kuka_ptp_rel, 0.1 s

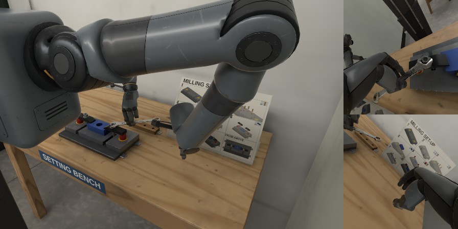R joints -12 110 -49 133 -20 -29 118, 360 -341 139, 0 0 -100, 100 0 0, 39, tips 17 19 123, 26 75 125, 6 74 125, -13 40 67. L joints 70 24 -80 71 116 -74 -110, 494 -39 114, 7 -14 -99, 92 39 1, 14, tips 17 -31 123, 25 -61 125, 6 -61 124, -14 -43 56. Torso joints 857. Base. Camera -250 -511 637, 82 31 -49, 36 -93 2

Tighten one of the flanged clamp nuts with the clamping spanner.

R: PTP_REL {A1 -0.01, A2 0.01, A3 0.00, A4 -0.03, A5 -0.05, A6 0.04, A7 0.06}
R: GRIP(39.0)
L: PTP_REL {A1 0.08, A2 -0.35, A3 -0.07, A4 0.05, A5 -0.11, A6 -0.53, A7 -0.51}
L: GRIP(0.0)
